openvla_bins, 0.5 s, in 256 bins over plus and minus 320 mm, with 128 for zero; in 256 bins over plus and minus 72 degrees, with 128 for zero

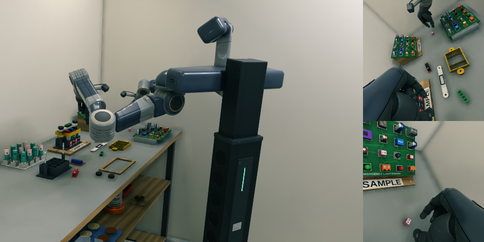R -272 -2 2164, -8 96 25, -42 -26 87, 10, tips 15 29 125, 15 65 125, 7 43 74, -10 40 66, -21 39 60. L -410 -3 1727, -8 96 26, -2 26 -97, 11, tips 15 -28 124, 15 -65 125, 6 -43 74, -10 -40 66, -21 -39 59. Base. Camera 650, 9 -96 -26

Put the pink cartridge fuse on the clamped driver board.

123 135 131 128 133 130 28 128 128 128 128 128 128 128 128 128 128 128 128 128 128 128 128 128 128 128 128 128 27 128 128 128 128 128 128 128 128 128 128 128 128 128 128 128 128 128 128
